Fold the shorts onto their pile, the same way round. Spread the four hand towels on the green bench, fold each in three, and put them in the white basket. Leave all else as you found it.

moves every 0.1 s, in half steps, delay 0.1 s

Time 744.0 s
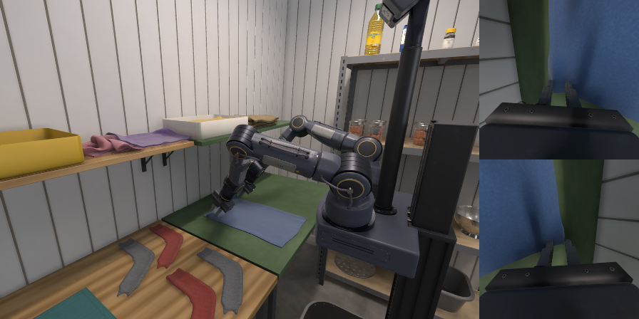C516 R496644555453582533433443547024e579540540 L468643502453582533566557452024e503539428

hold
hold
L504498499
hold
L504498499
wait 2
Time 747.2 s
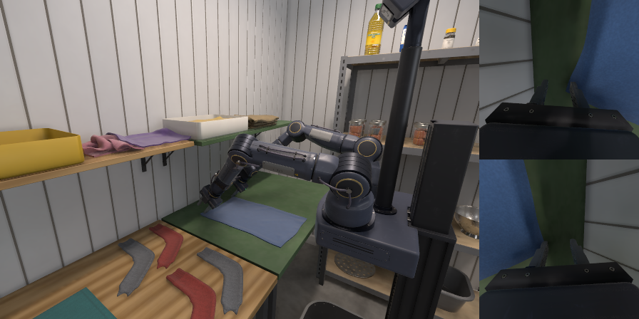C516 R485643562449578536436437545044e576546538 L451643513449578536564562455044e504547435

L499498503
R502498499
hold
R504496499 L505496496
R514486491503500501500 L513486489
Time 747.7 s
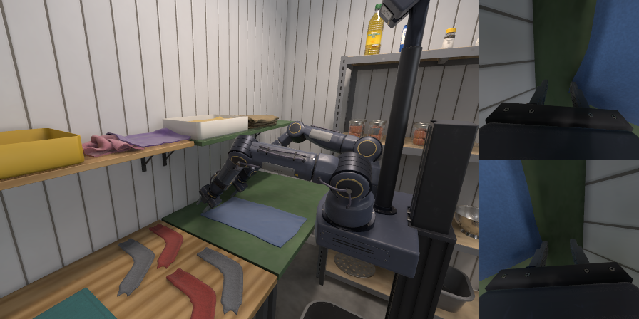C516 R484643562449578536436437545044e575547538 L450643514449578536564563455044e504548436

R528476482 L526476478
R550472466499500498500e519450506 L549472464497500499500e497456472
R569472454496500495500e527444510 L566474452495500497500
R578478448496500493500e528444507 L574478445494500496500
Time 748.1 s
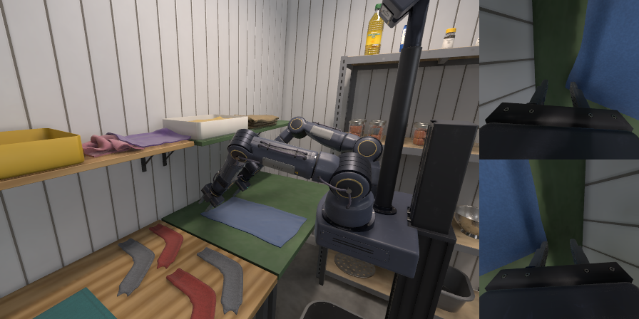C516 R491638557449578536436438545044e579536539 L457639509449578536564562455044e504539430

R579484446495500491497e527450506 L574484443496500493497
R581488445492500488500 L576488443492500488500
R585488444488500483500 L579488442488500483500
R586488443487502479500 L581488441484500478500
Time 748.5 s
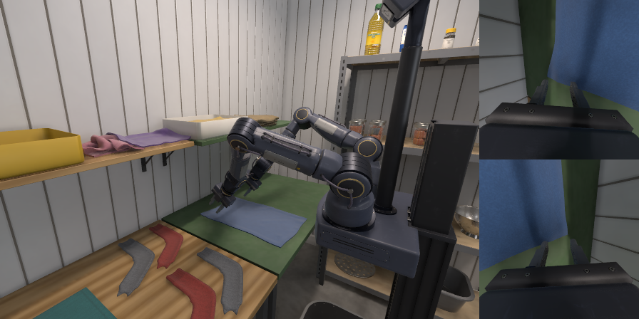C516 R505635548453582533433443547044e584528540 L470636499453582533567557453044e504532425

R586490443483500476500 L581490441483500476500
R586494441483500474500 L581492441483500474500
R588496441480500473500e528478509 L585494438481500475500e508474474
R587502439480500471500e526490514 L585502438480502473500e502488474
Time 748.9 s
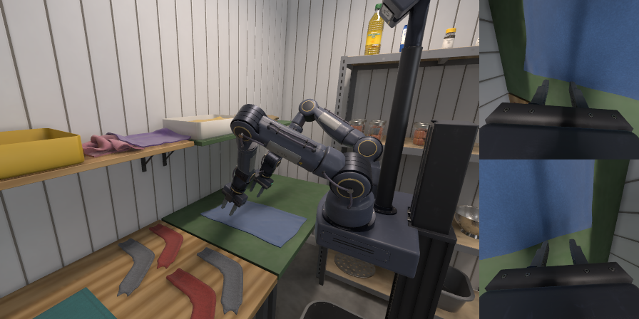C516 R523633537467591524425459553041e589519539 L487633487467591524575541447041e507522420

R588510441477502470500e521502518 L585512438477502470500e497500478
R588522441477502470500e513514519 L583522440477502470500e490512484
R580530443480502471500e505524521 L579530446480504471500e486522490
R567532454483502474500 L564530453483504474500
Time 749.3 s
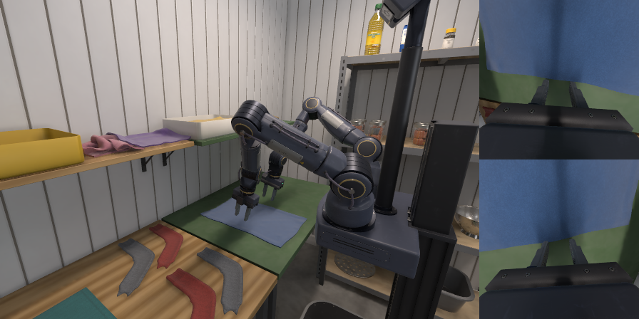C516 R540635525486598510420483558041e594518542 L504635475485598510580518442041e507520416

R548524467485502482500 L546524468487502481500
R527514480 L526514483492500490500
R510504492497500497500
hold
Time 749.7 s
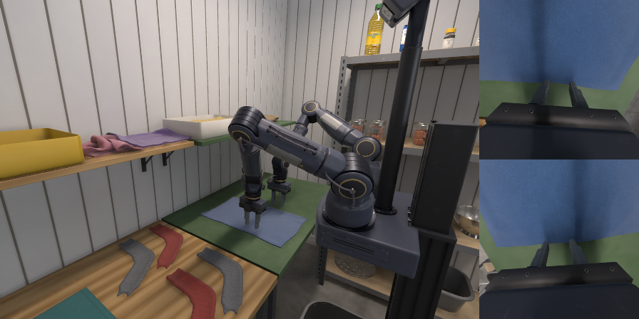C516 R551641517499600501420499559041e593522545 L514641467499600500580501440041e505524415

L502498499
hold
hold
R502504499 L500504500
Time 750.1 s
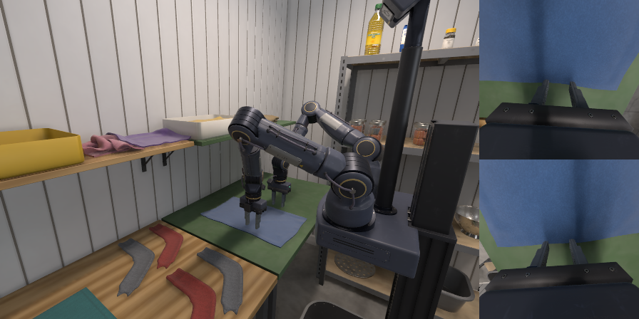C516 R551641517500600501420500559041e593522545 L514641467499600500580501440041e505524415

R502512499500502500500 L497512499
R502522499 L497522499
R503526501 L497526499499500498500
R503522501 L497522499
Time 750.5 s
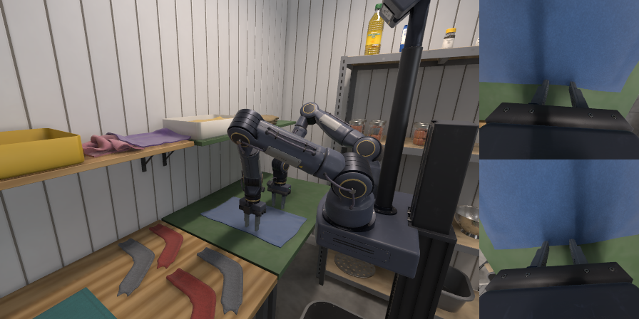C516 R551644517500600500420500560041e592524545 L513644467500600500580500440041e505526416

R503516501 L497516499
R500508500 L500508500
R502502499500502500500
hold
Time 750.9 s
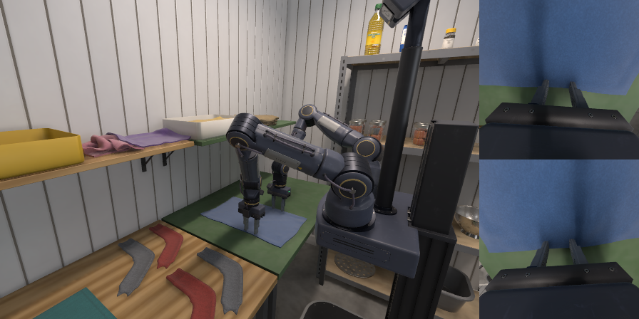C516 R551647518500600500420500560041e591526545 L513647467500600500580500440041e504529417

R502498499
hold
R500502500 L502500499
R502504499 L502504499
R502506499 L502506499
R502506499 L502506499
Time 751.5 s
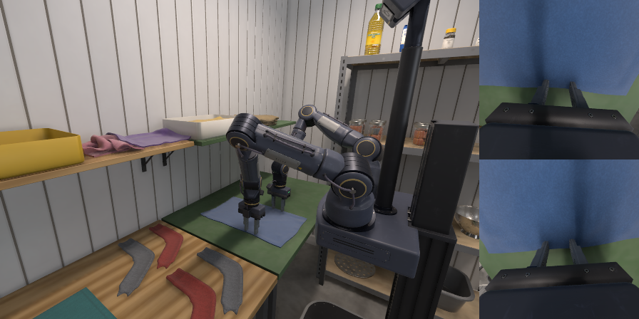C516 R551648518500600500421500561041e590527545 L513648467500600500580500440041e503530417

R502504499 L502504499
R502504499500500500497 L502504499500500500497
R502506499500500500496 L502504499
R502506499500500500509 L502504499
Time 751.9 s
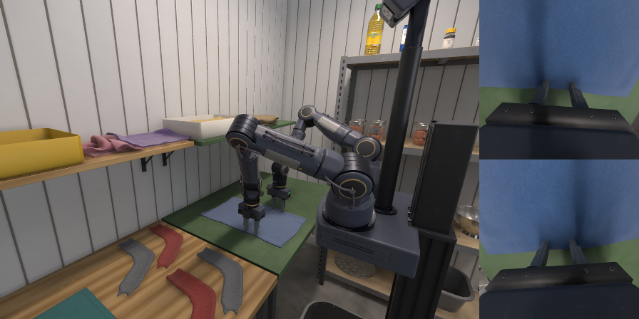C516 R551648518500600500421500561041e590528545 L513648467500600500580500440041e503530418

R502504499 L502504499500500500496
hold
L501504497500500500503
hold
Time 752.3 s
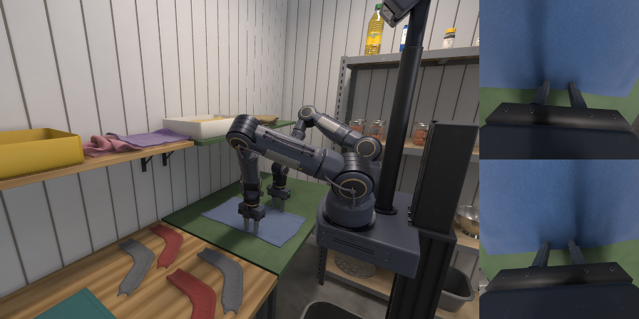C516 R551649518500600500421500561039e590528545 L513648468500600500580500440037e503530418

hold
hold
hold
hold
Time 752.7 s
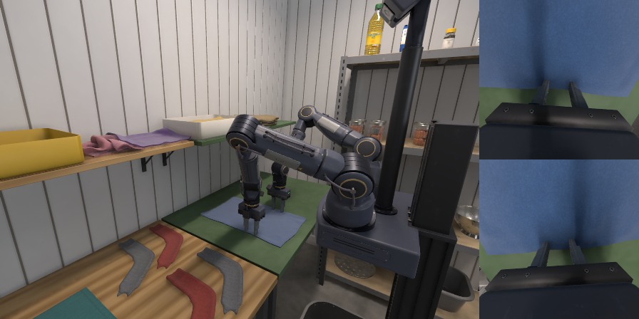C516 R551649518500600500421500561039e590528545 L513648468500600500580500440040e503530418

hold
R502504499500500500493 L501504497500500500493
hold
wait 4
R502504499500500500494 L502504499500500500494
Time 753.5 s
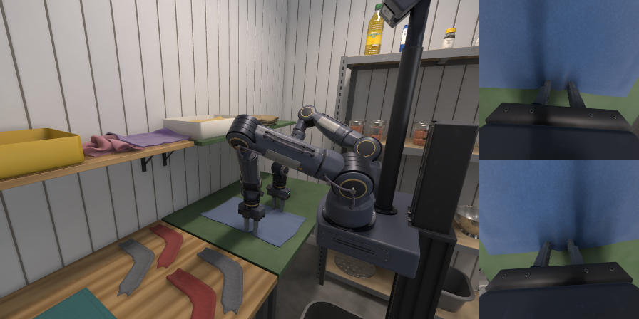C516 R551649518500600500421500561033e590528545 L513648468500600500580500440033e503530418

hold
hold
R502506499
R502506499500500500494 L501506497500500500493
R502504499
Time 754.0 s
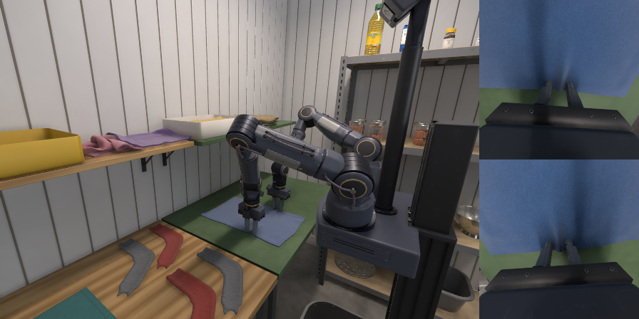C516 R551649518500600500420500561022e590528545 L513649468500600501580500440021e503530418

L501504497
hold
R502504499500500500493 L499504498498500501494
hold
hold
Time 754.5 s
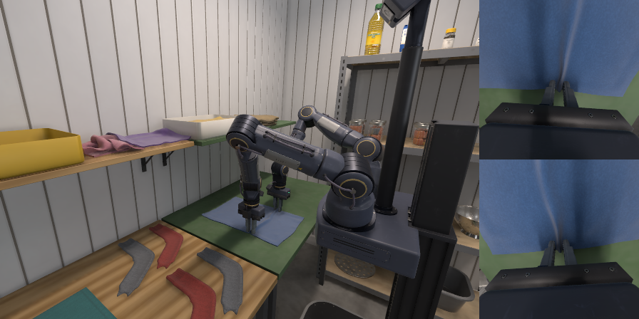C516 R550649518500600500420500561016e590528545 L512648468500600500580500440016e503530418

hold
R503506501500500500494 L501504497500500500494
hold
R503504501
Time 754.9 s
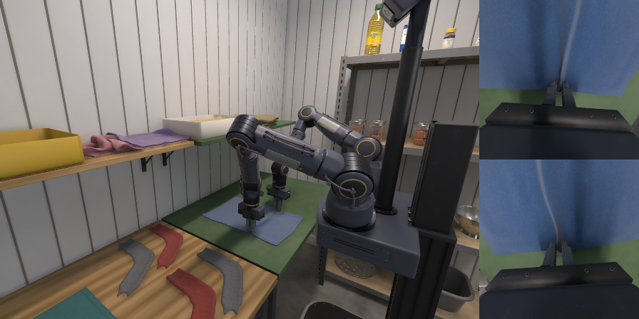C516 R550649518500600500420500561010e590528545 L512648468500600500580500440010e503530418

hold
R502504499500500500497 L500504500500500500497
R502504499500500500497
hold
R503506501
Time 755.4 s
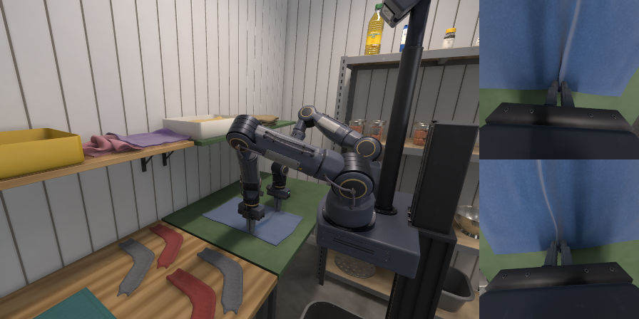C516 R550649518500600500420500560007e590528546 L512648468500600500580500440006e503530418

hold
hold
R503504501
hold
hold
hold
hold
R502506499
hold
R503504501
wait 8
R502506499
hold
R503504501
hold
hold
hold
hold
hold
hold
hold
R502506499
hold
hold
R503504501
hold
hold
hold
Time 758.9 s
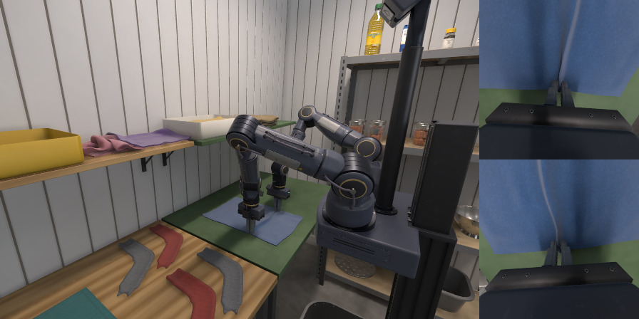C516 R550649518500600500420500560006e590528546 L512649468500600500580500440006e503530418

hold
hold
hold
R502506499
hold
R503504501
hold
hold
hold
hold
hold
hold
hold
R502506499
hold
R503504501
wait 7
R501492502503500503500 L498492501503500503500
R497476503506500506500 L494476502507500508500
R490456508510500511500 L490456508508500512500
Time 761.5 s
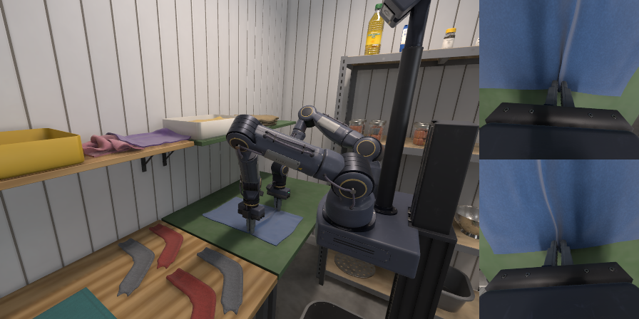C516 R550648518499600501420499561006e590527545 L512648468499600501580501440006e503530418

R485440511513500514500 L485442511511500515500
R480436515514500516500 L480436515512498517500
R477436518514500516500 L477436518513498519500
R470442525515500518500 L470440525515500520500
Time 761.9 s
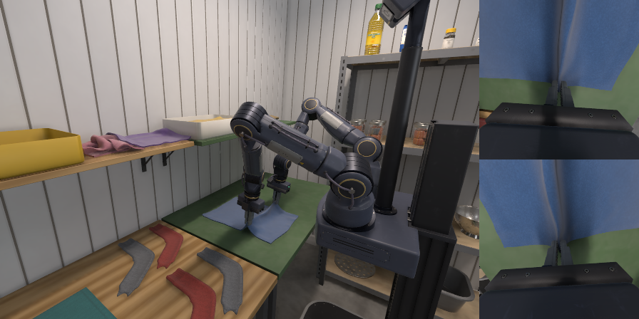C516 R547637521490599509421486560006e593517541 L509637470489599508579513440006e508519415

R465444529516500522500 L465444527517500520500e518466485
R460448531516500522500e516472486 L461450528515500520500e514476487
R458450531515500520500 L458450531516500522500
R456452534515500520500 L457452536516500522500
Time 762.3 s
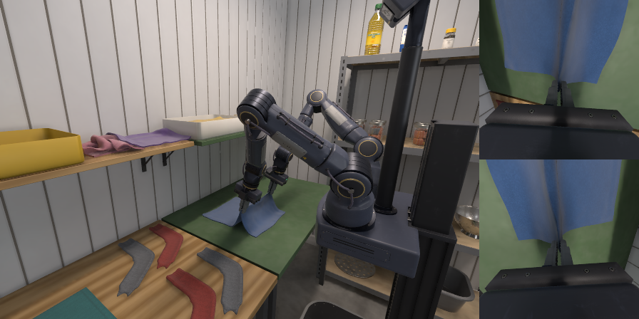C516 R540626526475595519424469557006e597508537 L501626476476595519576531443006e512511413

R456450534518500523500 L455450534518500521500
R460450531518500521500 L458450531516500522500
R465450527515500520500 L465450527515500520500
R472456522512500517500 L474456522512500517500
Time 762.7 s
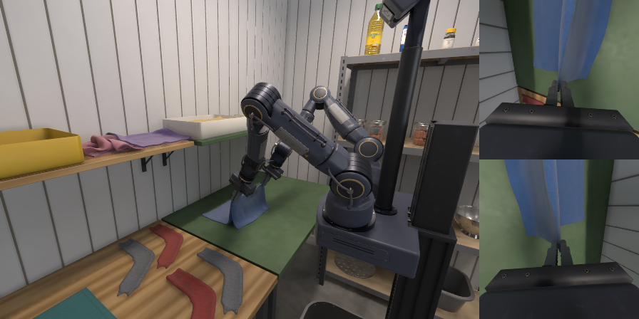C516 R530615534461586531431450552006e600503534 L491615483460586530569550448006e516507411

R482468515511500513500 L482468515511500513500
R492484507507500508500 L492482507507500508500
hold
R502498499
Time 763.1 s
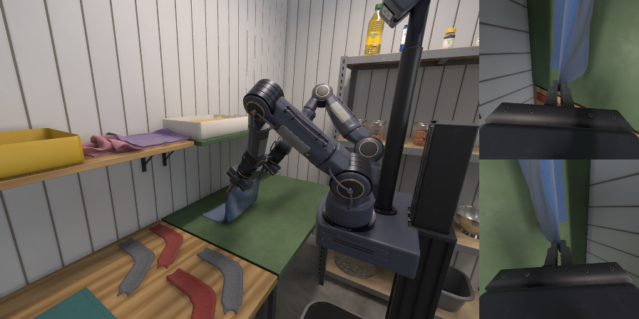C516 R526609537454581536435441549006e601502533 L488609486454581535565558451006e516506410

hold
hold
R510502492 L510504492
R520506485 L521508487
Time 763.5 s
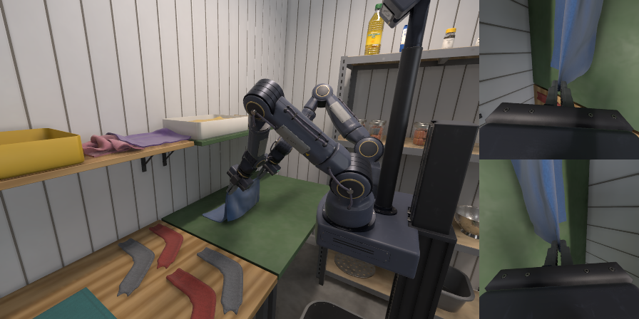C516 R526609537454581536435441549006e601502533 L488609486453581536565559452006e516506410

R532512476498498501500 L533512478
R539516472 L539516472499502503500
R544520468497500499500 L544520468498502501500
R544520466497500497500 L544520468497500497500
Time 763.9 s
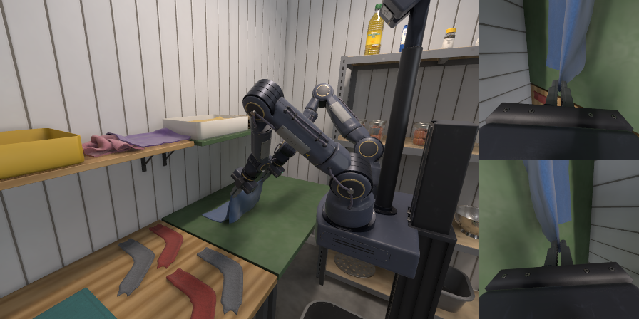C516 R531611532453581535435441549006e602502534 L493612482453581536564559451006e516506409

R544522466496500495500 L544522466496500495500
R544522468496500495500 L544522466494500494500
R544524468496500493500 L544526466494500494500
R540526469494500494500 L542526469496500493500
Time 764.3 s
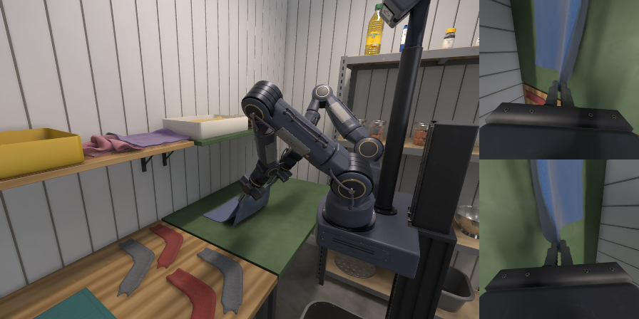C516 R540616526456583533434445550006e601503534 L502616476456583533566556449006e515507408

R538532470494500494500 L541532471495500491500
R537538473495500491500 L537536473493500492500
R534540476495500491500 L533540474494500494500
R534542476493500492500 L533542474494500494500
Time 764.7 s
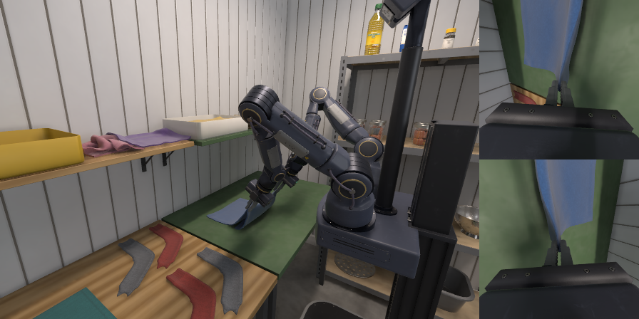C516 R548623520460587530431450552006e598506536 L510623470460587530569550447006e513510409

R532542476494500494500 L530542477493500492500
R530544477496500493500 L531544479495500491500
R528546478496500493500 L528544478496500493500
R528546478493500492500 L528546478494500494500
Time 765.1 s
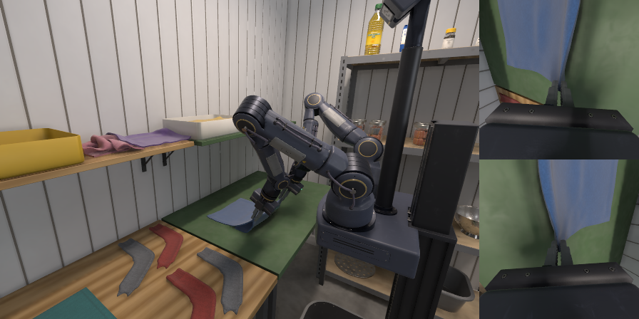C516 R555633514465590526428457554006e591516539 L517633464466590526572543445006e507520411

R529546480493500492500 L529548480494500494500
R526544483496500493500 L526546483496500493500
R521538487496500495500 L520538485496500493500
R513528489497500497500 L513526489
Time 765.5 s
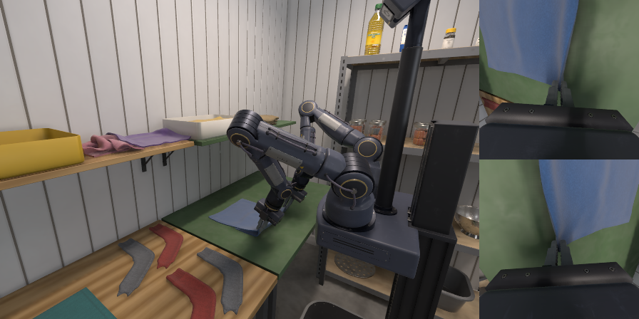C516 R560642511470593523426462556006e588523541 L522642461469592523573538444006e504528413

R509514495 L508512493
hold
hold
hold
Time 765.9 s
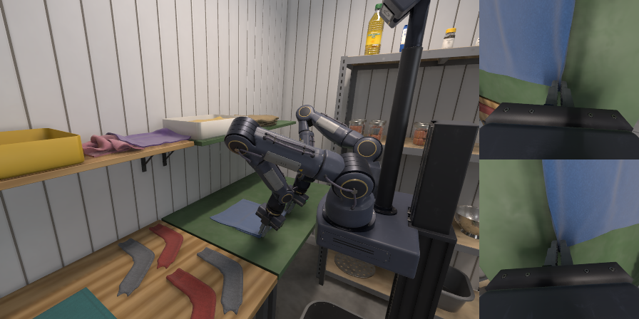C516 R562646510471593521426464556006e586527542 L523646459471593522574536443006e502531414

hold
hold
L501500502
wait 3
R501498497500500500506 L501498497500500500506
R503496497499500498527 L503496497499500498527
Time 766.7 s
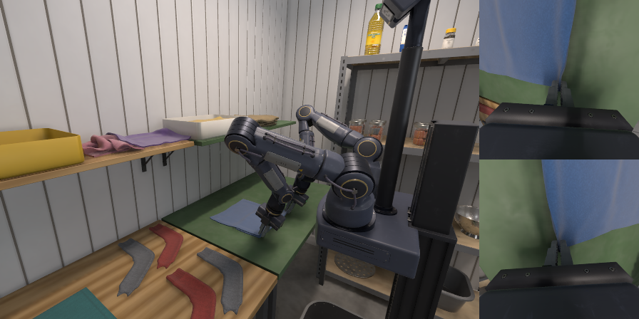C516 R561645510471593521426464556006e586527542 L523646460471593522574536443006e502531414

R504488499 L503486497
R504476499499500496537 L504476499497500497537
R500462500496502493500 L500460500496500493500
R497452503492500490537 L497452503492500490536
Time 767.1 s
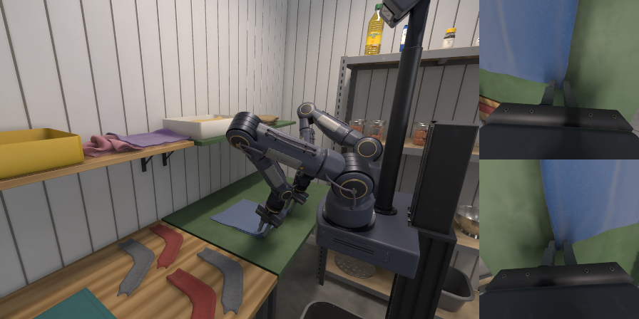C516 R562642509473594520425466557022e587524541 L524642459473594520575534443024e504528413

R485458511491500486500 L485458511489500487500
R473472520489500485514 L474470522489500485513
R458480527489500487500 L462480530491500486500
R456484527490500491505 L458484531492500488505
